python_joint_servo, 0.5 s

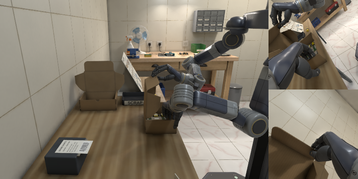R joints 36 52 -114 103 -64 -80 105, 535 -42 1035, 95 7 -31, 31 1 95, 0, tips 14 43 123, 19 55 125, 1 54 126, -13 55 122, -27 50 109. L joints 20 30 -10 81 58 -109 -81, 463 146 881, 3 -21 -98, -1 98 -22, 46, tips 14 -17 124, 21 -78 126, 4 -78 125, -13 -78 121, -27 -79 109. Torso joints 586. Base. Camera 628 901 1289, 1 -95 -32, -100 -1 -1
right.servo_j([0.628, 0.912, -1.985, 1.799, -1.118, -1.393, 1.830])
right.gripper.move(0.000)
right.move_thumb(0.014, 0.043, 0.123)
right.move_index(0.019, 0.055, 0.125)
right.move_middle(0.001, 0.054, 0.126)
right.move_ring(-0.013, 0.055, 0.122)
right.move_little(-0.027, 0.050, 0.109)
left.servo_j([0.344, 0.519, -0.169, 1.411, 1.007, -1.896, -1.411])
left.gripper.move(0.046)
left.move_thumb(0.014, -0.017, 0.124)
left.move_index(0.021, -0.078, 0.126)
left.move_middle(0.004, -0.078, 0.125)
left.move_ring(-0.013, -0.078, 0.121)
left.move_little(-0.027, -0.079, 0.109)
torso.move(0.586)
base.move(0.000, 0.000, 0.000)

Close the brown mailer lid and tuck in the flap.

right.servo_j([0.602, 0.854, -2.047, 1.641, -1.271, -1.455, 1.979])
right.move_thumb(0.021, 0.079, 0.103)
right.move_index(0.020, 0.033, 0.114)
right.move_middle(0.005, 0.041, 0.119)
right.move_ring(-0.011, 0.045, 0.117)
right.move_little(-0.028, 0.050, 0.109)
left.servo_j([0.335, 0.513, -0.190, 1.383, 0.961, -1.879, -1.415])
left.gripper.move(0.048)
left.move_index(0.021, -0.077, 0.125)
left.move_middle(0.003, -0.081, 0.130)
left.move_ring(-0.013, -0.078, 0.122)
left.move_little(-0.027, -0.080, 0.109)
torso.move(0.585)
